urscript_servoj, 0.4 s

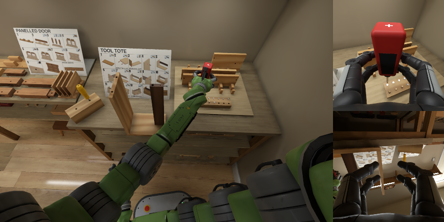R joints -93 11 1 50 -57 -107 62, 311 180 817, 100 9 0, -9 100 0, 41, tips 19 -28 146, 18 28 146, -18 28 147, -18 -28 147. L joints -45 19 38 40 -18 -36 128, 657 -288 1004, 81 -47 -36, -50 -86 0, 35, tips 18 24 146, 18 -26 146, -18 -27 146, -18 24 146. Torso joints 729. Base. Camera 103 -10 1564, 55 -7 -83, -13 -99 0
servoj([-1.6275, 0.1934, 0.0192, 0.8651, -0.9957, -1.8636, 1.0888]) # right
rq_move(173) # right
set_thumb([0.019, -0.028, 0.146]) # right
set_index([0.018, 0.028, 0.146]) # right
set_middle([-0.018, 0.028, 0.147]) # right
set_ring([-0.018, -0.028, 0.147]) # right
servoj([-0.7777, 0.3362, 0.6599, 0.6920, -0.3073, -0.6281, 2.2322]) # left
rq_move(185) # left
set_thumb([0.018, 0.024, 0.146]) # left
set_index([0.018, -0.026, 0.146]) # left
set_middle([-0.018, -0.027, 0.146]) # left
set_ring([-0.018, 0.024, 0.146]) # left
set_torso([0.729])
set_base([0.000, 0.000, 0.0000])

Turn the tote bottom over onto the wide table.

servoj([-1.6281, 0.1942, 0.0188, 0.8641, -0.9952, -1.8646, 1.0898]) # right
set_thumb([0.019, -0.029, 0.146]) # right
set_middle([-0.018, 0.028, 0.146]) # right
servoj([-0.7822, 0.3707, 0.5625, 0.6844, -0.4332, -0.5496, 2.3291]) # left
rq_move(215) # left
set_thumb([0.019, -0.013, 0.126]) # left
set_index([0.018, 0.026, 0.113]) # left
set_middle([-0.017, 0.024, 0.114]) # left
set_ring([-0.018, -0.024, 0.115]) # left
